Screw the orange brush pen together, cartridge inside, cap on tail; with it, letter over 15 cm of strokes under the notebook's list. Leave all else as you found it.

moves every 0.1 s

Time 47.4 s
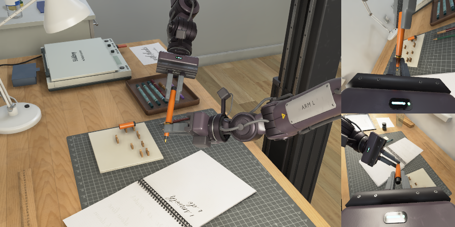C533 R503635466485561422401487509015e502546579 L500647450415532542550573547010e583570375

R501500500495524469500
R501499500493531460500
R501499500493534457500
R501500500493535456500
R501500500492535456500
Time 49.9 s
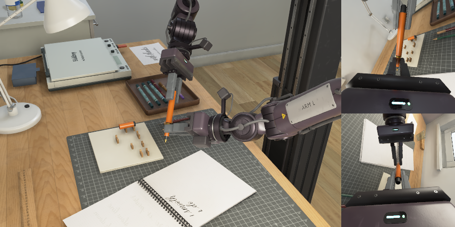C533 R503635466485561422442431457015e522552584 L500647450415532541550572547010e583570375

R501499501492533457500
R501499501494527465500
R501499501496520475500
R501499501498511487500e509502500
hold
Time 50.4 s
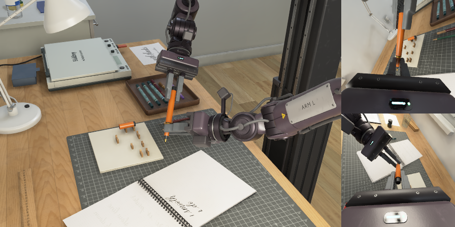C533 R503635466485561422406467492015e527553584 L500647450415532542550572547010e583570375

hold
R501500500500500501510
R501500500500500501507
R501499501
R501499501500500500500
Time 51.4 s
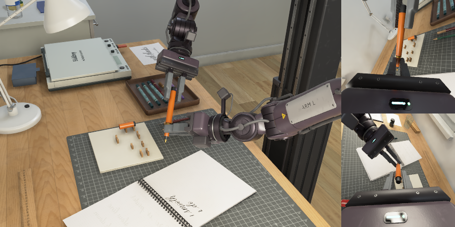C533 R503634466485561422411457483022e527553584 L500647450415532541550572547010e583570375

R501500499505476531500
R501500500507469540500
R501499500508466544500
R501499500508465544500
R501499500507465544500
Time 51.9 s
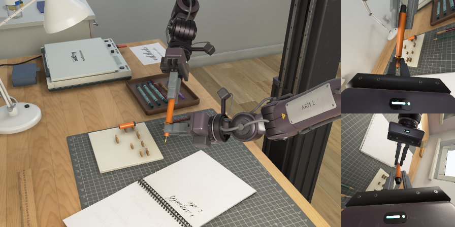C533 R503634466486561422489421440022e522552584 L500647450415532541550572547010e583570375

R500500500507465545500
R501500500508466545500e488497498
R501499500508466545500
R501499500508465544500
R502500500508465544500
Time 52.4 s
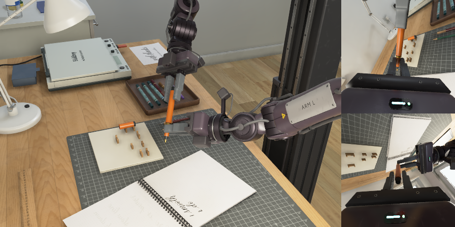C533 R503634466485561422582464456022e517550583 L500647450415532541550572547010e583570375

R501500500507465545500
R501500501507465545500
R501500500508466545500
R501499500508466545500
R501499500508465544500
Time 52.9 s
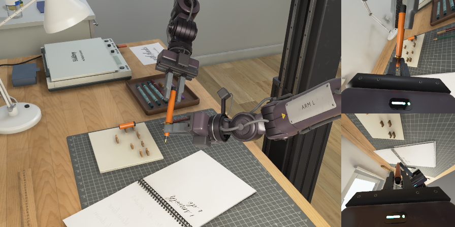C533 R503635466485561422586547520022e513549582 L500647450415532541550572547010e583570375

R501499500508465544500
R501500500507465545500
R501500500507465545500
R501500500508466545500
R501499500508466545500e490497497
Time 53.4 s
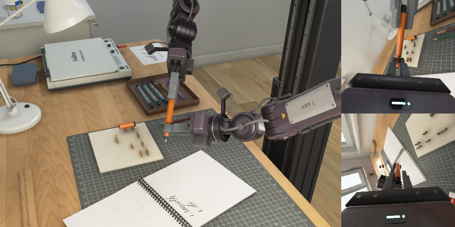C533 R503635466485561422496578562022e509548582 L500647450415532541550572547010e583570375

R501499500508465544500
R501499500507465544500
R501500500507465545500
R501500500508465545500
R502499499508466544500
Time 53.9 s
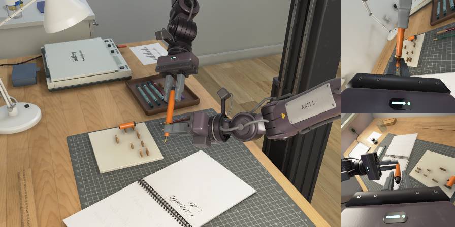C533 R503635466485561422410525536022e505547580 L500647450415532541550572547010e583570375

R501499499507467543500
R501500500506472535500
R501500500504480525500
R501499500502490513500
R501499500501497504500
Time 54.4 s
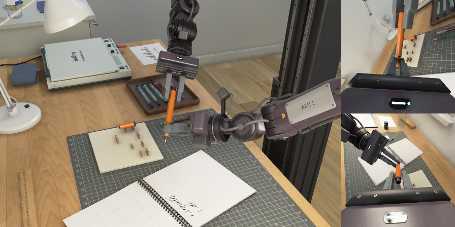C533 R503635466485561422403476500022e503546579 L500647450415532541550572547010e583570375

hold
hold
R501500500500500500495
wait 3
R501499500500500500495
hold
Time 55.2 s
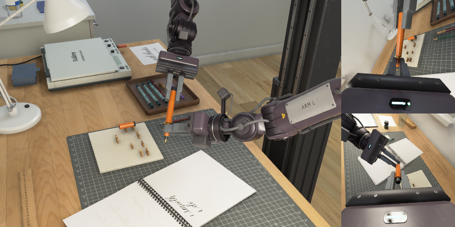C533 R503635466485561422403476500015e503546579 L500647450415532541550572547010e583570375

hold
hold
R501499500499504495495
R501499500497511486500 L501500500501499501500
R501500500495520475500 L501500500501499502500
R501499500493529464500 L501500500500499502500
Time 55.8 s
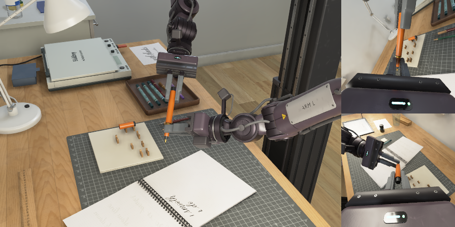C533 R503635466486561422401498517015e504547580 L500647450414531541549573548010e584571376

R501499500492533458500 L501499500500499502500
R501499500492534456500
R501499500492535456500 L501500500501499501500
R501499500492535456500e504501501 L501500500501498502500
R501499500492535456500
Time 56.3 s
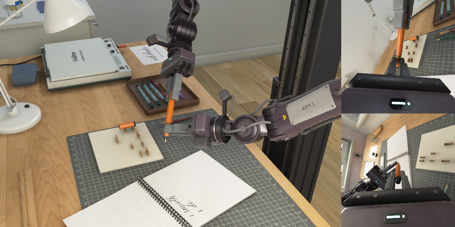C533 R503635466485561422461569561015e507548581 L500647450412528539545574550010e584572378

R500499501492535456500 L501499500500499501500
R500500501492535456500 L501500500500499502500
R501500501493535456500 L501500500501499502500
R501499500493535455500 L501499499501499501500
R501499500492535455500 L501499499500498502500
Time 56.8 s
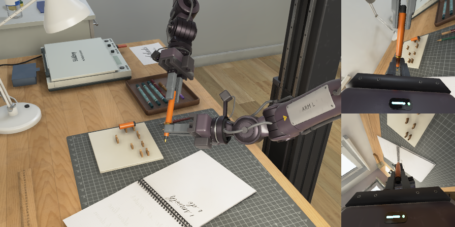C533 R503634466486561422563566540015e511549582 L500647450411525537543575551010e585573380

R501500501492535456500
R501500501493535456500 L501499500501499502500
R501500500493534456500 L501499499
R501500501493534455500e504501501 L501499499500498502500
R501500501493535455500
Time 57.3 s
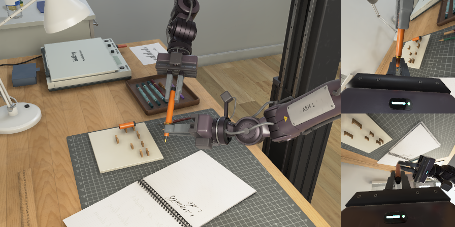C533 R503635466485561422597491475015e515550583 L500647450409522535539576552010e585574383

R502500501493535456500 L501499500501499502500
R502500501493534456500 L501499499501499502500
R501500501492534455500
R501500500492535455500 L500499499500498502500
R502499500493535455500 L500500499501498502500
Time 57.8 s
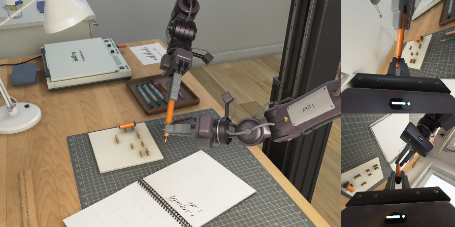C533 R503635466485561422524426438015e520551583 L500647450408520533535577553010e586575385

R502499501493534455500e506501501 L501500500501499502500
R502499500492534456500
R502499500492534456500 L500500499500499501500
R502499500492535455500 L501500499501498502500
R502499500493531460500
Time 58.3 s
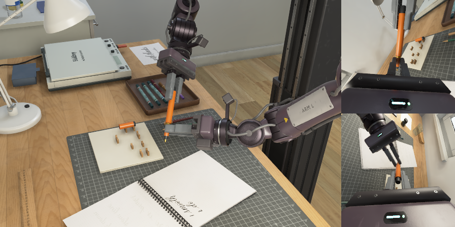C533 R503635466485561423426441468015e526553583 L500647450406516531531577555010e586576388

R502499500494523470500 L501500500500499501500
R501499500496515481500 L500500499500499501500
R501499500498506492500
hold
hold
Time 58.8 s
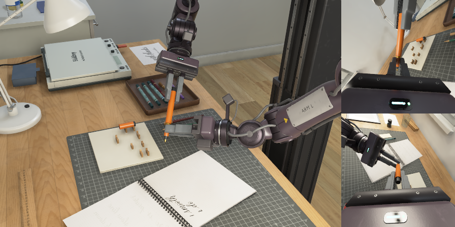C533 R503635466485561422406467492015e528554583 L499647450406515530530578555010e587577389

R502498500500500500510
R502498500500500500507
hold
L501500500
R500499500500498502500
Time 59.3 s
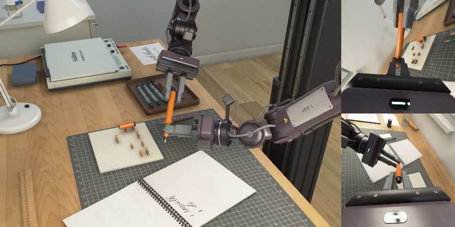C533 R503635466485561422406467492022e528554583 L499647450406515530530578555010e587577389

R500500500501492510500
R501500500503484520500
R501499500505475532500e488496500
R501499500507469540500
R501500500508466544500
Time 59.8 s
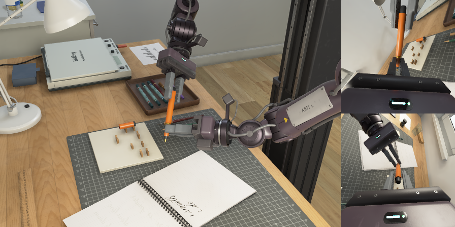C533 R503635466485561422439432459022e524552583 L499647450406515530530578556010e587577389

R502499500508465545500
R502499500507465545500
R501499500507465544500
R500500500508466544500
R501500499508466545500
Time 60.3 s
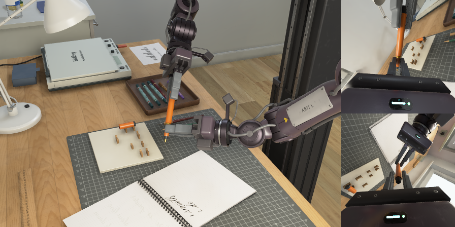C533 R503635466485561422541432439022e519551583 L500647450406515530530578555010e587577389

R502500499508465545500
R501499500508465545500
R501499500508465545500
R501500500507465544500e489497498
R501500500507466544500
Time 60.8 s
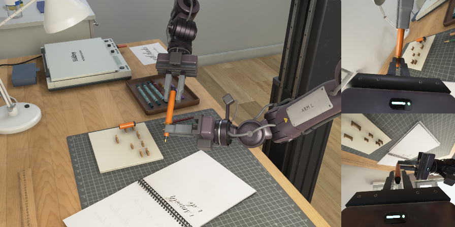C533 R503635466486561422599506486022e514550583 L500647450406515530530578555010e587577389

R501499500508466545500
R502499500508465545500
R501500500508465545500
R500500500508466544500
R501499500508466544500
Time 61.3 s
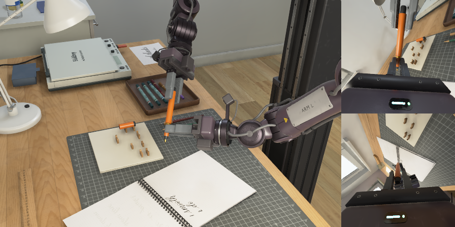C533 R503635466485561422549573548022e510548582 L500647450406515530530578555010e587577389

R502499499507465545500
R501500499507465545500
R501500500508465545500
R501499500508465545500
R501499500508465544500e490497497
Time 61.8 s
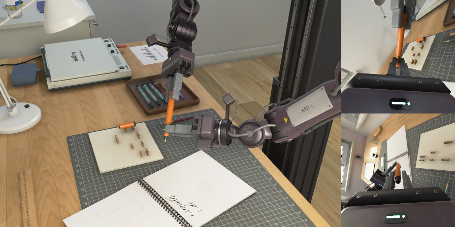C533 R503635466485561422445560558022e507547581 L500647450406515530530578555010e587577389

R501500500508466544500
R501500500507465545500
R501499500507466543500
R501499500506473535500
R502500500504481525500
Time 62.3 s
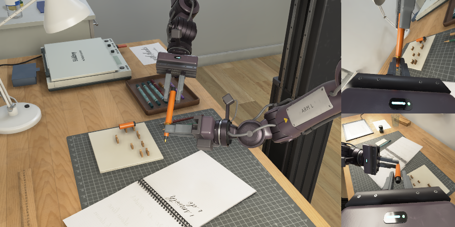C533 R503635466485561422401488510022e503546579 L499647450406515530530578555010e587577389

R501500499502490513500
R501499499501496504500
hold
hold
R501499500500501500495
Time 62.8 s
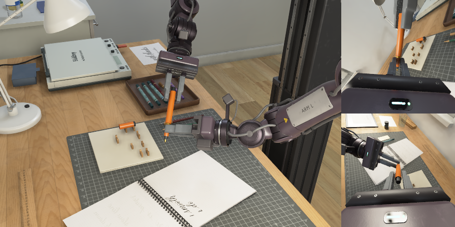C533 R503635466486561422403476499022e503546579 L499647450406515530530578555010e587577389

hold
R501500500
hold
hold
R501499500500500500495
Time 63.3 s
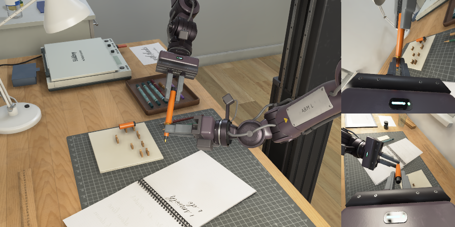C533 R503635466485561422403476500017e503546579 L500647450406515530530578555010e587577389

hold
hold
R501500499499501499500
R501500499498507491495 L501499499500499501500
R501499500497515480500
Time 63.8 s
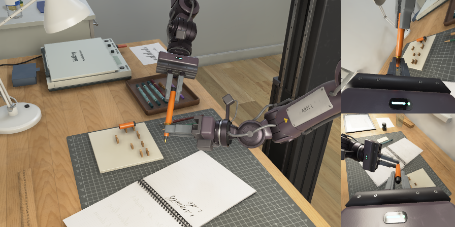C533 R503635466485561422401487508015e503547579 L500647450405514529529578556010e587577389

R502499500495524469500 L501499500501499502500
R501500500493531460500 L501500500500498502500
R501500500492534457500 L501500500500498502500
R501499500492535456500
R501499500493535455500e504501501 L501500500501499501500
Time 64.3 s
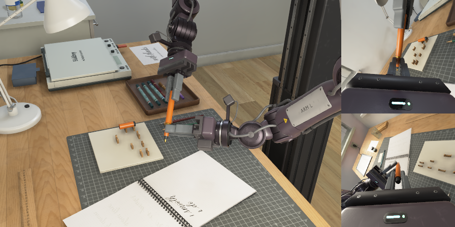C533 R503635466485561422442559557015e507547581 L499647450404511527525578557010e587578392

R501499500492535455500 L501499499501499502500
R501500500492535456500 L501499499500499502500
R501500500492534456500 L501500500500499502500
R501499500493534456500 L501500500501499502500
R501499500493535456500 L501499500501499501500
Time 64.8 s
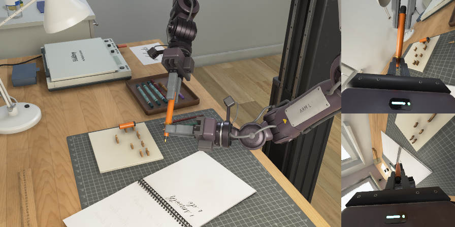C533 R503635466485561422545574550015e510548582 L499647450403508525522579558010e587579395

R501499500492535455500 L501499499500499501500
R501500500492535455500 L501499499500499502500
R501500500492535456500e504502501 L501500499501498502500
R502500501492534456500 L502500500501498502500
R501499501492534456500
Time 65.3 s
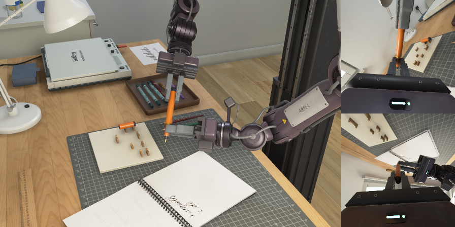C533 R503635466485561422599509488015e513550582 L500647450403505522518579558010e588580399

R501499500493535455500 L501499499501499501500
R501499499493535455500 L501499499501499502500
R501500500492535456500 L501500499501498502500
R501500501492535456500
R501499501492534456500 L501499500500499502500
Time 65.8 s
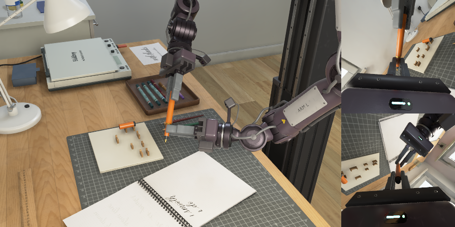C533 R503635466485561422545434440015e518551583 L500647450402502521514579559010e588581402

R501499500492534456500
R501500500492535456500 L501500499501498501500
R502499500493535456500e507502500 L501500499501498502500
R502499500493535455500
R501499500492535455500 L501500499500499501500
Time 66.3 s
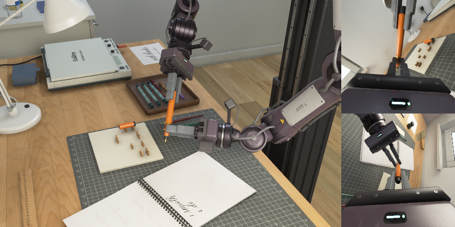C533 R503635466485561422441431457015e523552584 L500647450402499518511579560010e588582406

R501499500492533457500 L501499499500498502500
R502499500494527466500
R502499500496520475500 L501500499501499501500
R501499500497511486500
hold
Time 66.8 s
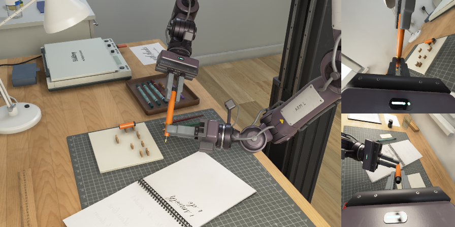C533 R503635466486561422406466491015e528554583 L500647450402498517509579561010e588582408

hold
hold
R501499500500501500510 L501499499
R501499500500501500508
hold
hold
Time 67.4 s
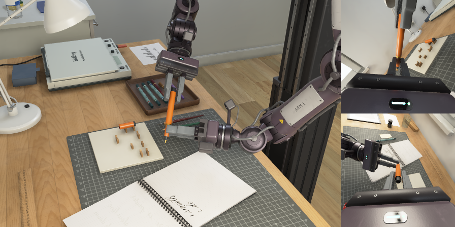C533 R503635466485561422406466491023e528554583 L500647450401497517508579561010e588582408

L501499500500499501500
hold
R502498501
R502497502500499501500
R502494507501497504500
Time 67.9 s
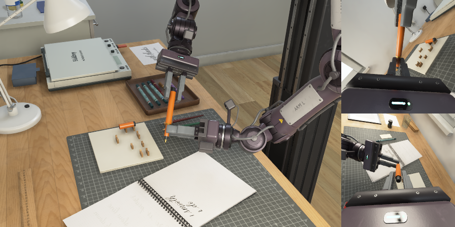C533 R503634467485561422407465490023e528553584 L500647450401497516508579561010e588582409

R503488514502494507500
R504485519502493509500
R504485521502493510500
R501493518503497504500 L501499500499500500500
R494507513506503495500 L501499499497500500500
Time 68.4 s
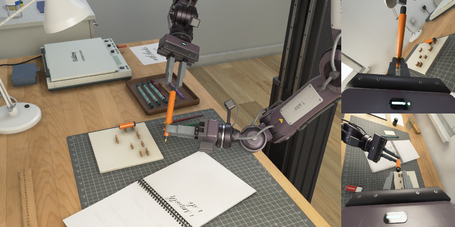C533 R504629477486564424412457480023e524541591 L500647450401497516508580560010e588582409

R491514505506507490500e508509497 L501499499496500499500
R491515501505508490500e532521494 L500499499495500499500
R493514502505508492500e545526490 L501499499494501499500
R493513504505508492500e544526485 L502499500493501499500
R493513503505508492500e540527480 L502500500493500499500
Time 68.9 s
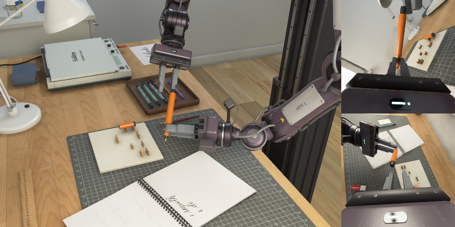C533 R498637479487573433404474491023e540551586 L500647450401501517510586550010e587581405

R492513502505508492500e537527475 L501500500494500499500
R492513502505508492500e533526471 L500499500494501498500
R491514502505510491500e534528462 L500499499491501498500
R487518503507514489500e538534445 L501499499486502497500
R485520504509517487500e533534432 L502499500483502496500
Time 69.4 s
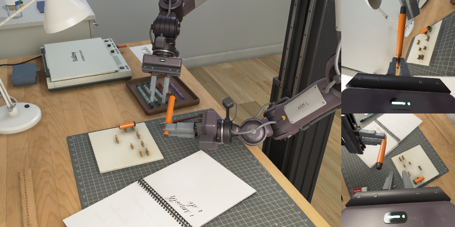C533 R492646482488582444401493511023e560567565 L500647450402509518515594531010e587580399

R485521503510518486500e522529427 L501499499482502496500
R479522504512524484500e511523422 L501499499481504496500
R472523507516533482500e501517421 L501500500479505496500
R472519507518536482500e493510441 L500500500484504497500
R473513507518536485500e482509474 L500499500491502498500
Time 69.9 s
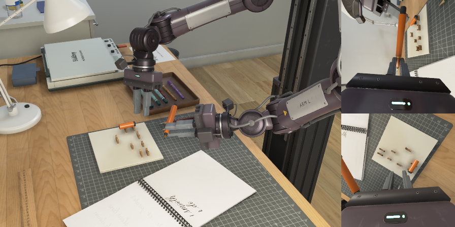C533 R479658485495596473424514563023e564579525 L499647449404522519522598498010e585578390

R473507509518536489500e474509497
R474504510517535492500e467509505 L501499502499500500500
R479505509514528495500e467508505
R486509507510518498500e474505502
R493510503506510500500e484503499
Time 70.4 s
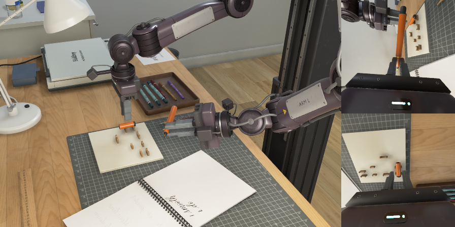C533 R468662489501600498466502594023e549583524 L499647450404523519522597496010e584577389

R497508501e492501497
R500504501e497500497
Re499500499
hold
hold
hold
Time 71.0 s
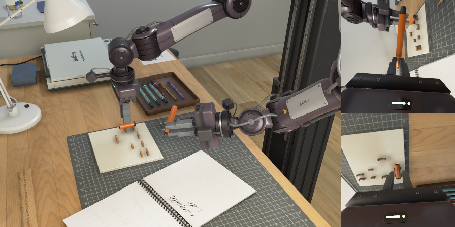C533 R468664489500600500467500594023e547583523 L500647450404523519522597496010e584577389

hold
R500504499
R500508499501499500500
R500510499e496501492
R500512500e498500489
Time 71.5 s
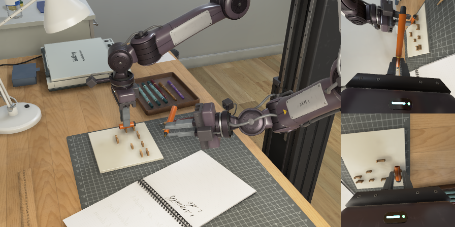C533 R468668488500600500466500594023e546583521 L500647450404523519522597496010e584577389

R500509499e498500492
R501505500e499500495
R501502501
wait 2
R501501501500500500477
hold
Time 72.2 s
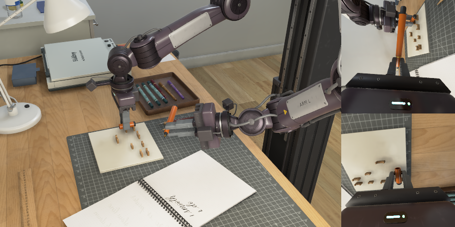C533 R467670488500600500466500594023e545583519 L500647450404523519522597496010e584578389

hold
hold
hold
hold
hold
R501499501
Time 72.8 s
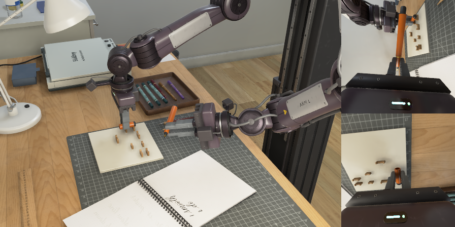C533 R467670488500600500466500594015e545583519 L500647450404523519522597496010e584578389

R502495501
R503488501500498500500e504499498
R505482501500496500500e507498499
R514480501500491500500e512498506
R524481503500484500500e519497514
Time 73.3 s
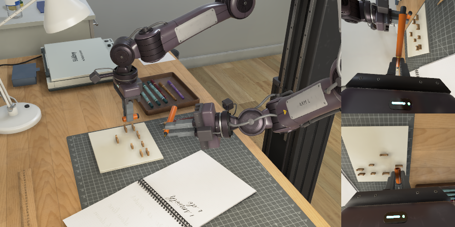C533 R472662488500600500456500590015e549583520 L499647450404523519522597496010e584577389

R536481504500475500500
R546480505500467500500
R552480505500463499500
R552480505500462499500
R548481504500466499500
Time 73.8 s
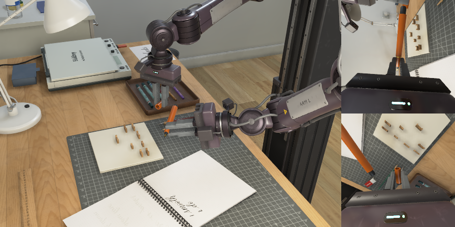C533 R498651490500600500411500545015e565576541 L500646450404523519522597496010e584577389

R540484501500471500500
R526489495500480500500
R514494490500489499500
R505498490500495499500
R501499493
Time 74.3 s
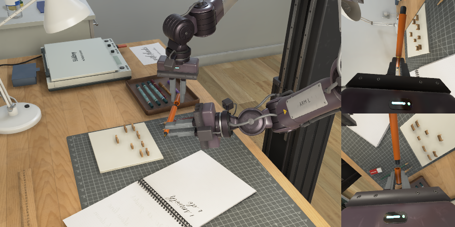C533 R507647487500600500402500519015e563573553 L499647450404523519522597496010e584577389

hold
hold
hold
hold
hold
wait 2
